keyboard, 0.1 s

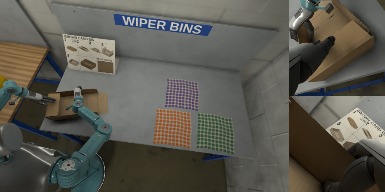R -474 1132 581, -10 88 46, -19 -48 86, 22, tips 16 27 123, 21 61 124, 4 67 125. L -721 1062 446, -23 97 -12, -94 -25 -23, 29, tips 55 -104 74, 27 -144 97, 4 -151 104. Base. Camera 1978, 4 90 44, 100 -5 0

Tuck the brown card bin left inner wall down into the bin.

L> r2 x4 middle 1 -1 0
